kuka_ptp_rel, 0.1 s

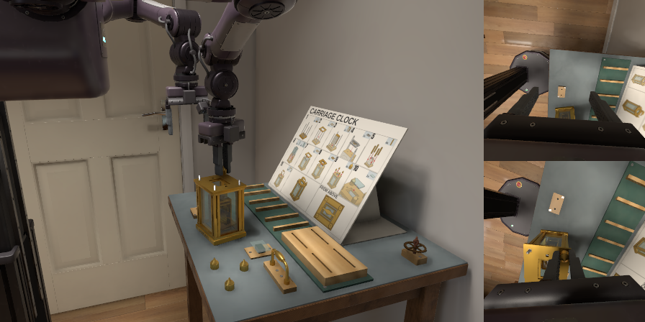R joints 90 4 -108 96 -71 -2 67, 381 49 151, 0 0 -100, 91 42 0, 15. L joints 114 62 -122 136 -74 0 71, 331 231 222, 0 0 -100, 100 1 0, 91. Torso joints 880. Base. Camera 168 -739 411, 30 91 -28, 95 -32 0

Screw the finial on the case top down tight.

R: PTP_REL {A1 0.00, A2 -0.03, A3 -0.02, A4 -0.02, A5 0.00, A6 -0.01, A7 12.39}
R: GRIP(0.0)
